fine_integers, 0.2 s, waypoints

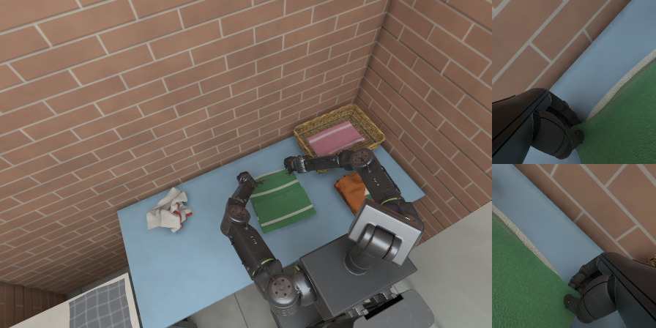R 636 -150 13, 0 0 -100, 100 -1 0, 2, tips 13 35 101, 17 50 104, 3 50 104, -10 48 102, -24 50 92. L 661 81 13, 0 0 -100, -99 14 0, 1, tips 13 -36 101, 17 -50 104, 3 -49 103, -11 -48 102, -23 -50 91. Base. Camera -3 291 1328, 50 -16 -85, -42 -91 -7
63582,-15036,1293,-22276,-22094,-1,212,1338,3508,10111,1699,4988,10402,307,4971,10361,-1008,4804,10198,-2358,5021,9187,66137,8136,1279,-20638,23668,-39,94,1337,-3581,10093,1716,-4988,10400,321,-4883,10326,-1056,-4831,10212,-2304,-4969,9132,0,0,0

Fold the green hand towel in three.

63243,-15045,1047,-22314,-22105,-61,0,1550,5119,9425,1726,3678,10022,407,4371,10261,-1007,4450,10198,-2311,4642,9188,65783,8217,910,-20613,23647,-47,0,1585,-5191,9416,1698,-3551,9991,410,-4302,10252,-1057,-4423,10214,-2310,-4605,9132,-44,0,1
